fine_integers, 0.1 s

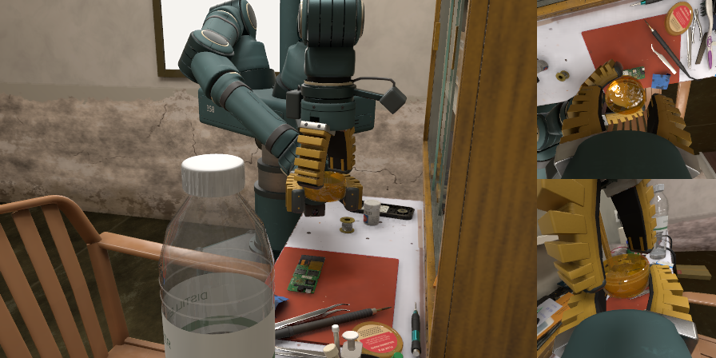R 425 536 128, 57 82 0, 82 -57 0, 53. L 423 535 167, 0 0 -100, 97 26 0, 58. Camera 887 977 365, -60 -73 -31, -77 64 -1
42452,53582,12845,-16364,-8562,-16432,5324,42313,53527,16653,-19105,-24923,21,5845

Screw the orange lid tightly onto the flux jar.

42421,53571,12879,-16351,-8572,-16427,4272,43309,55824,19353,-19053,-24853,16,5722
